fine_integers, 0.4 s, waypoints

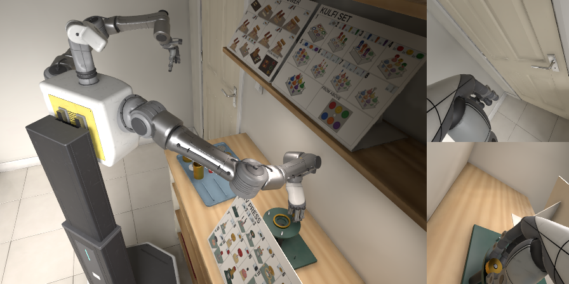R 319 -748 117, 0 0 -100, -88 -47 0, 17, tips 16 34 134, 26 68 135, 6 66 135, -11 46 60. L 662 82 488, 0 0 -100, -94 -35 0, 104, tips 9 10 133, 25 -112 135, 6 -113 135, -11 -113 131. Base. Camera -555 -843 1083, 70 39 -59, 49 -87 1
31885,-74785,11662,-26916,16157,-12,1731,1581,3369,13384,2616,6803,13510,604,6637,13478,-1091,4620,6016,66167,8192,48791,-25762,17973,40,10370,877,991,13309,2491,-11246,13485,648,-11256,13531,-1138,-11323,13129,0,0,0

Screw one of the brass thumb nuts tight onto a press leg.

31708,-74862,11800,-27782,14605,32,1977,1581,3269,13384,2616,6903,13510,604,6737,13478,-1088,4604,6046,66135,8197,48809,-25766,17976,33,10370,877,991,13309,2492,-11246,13485,648,-11256,13531,-1139,-11323,13129,4,6,1
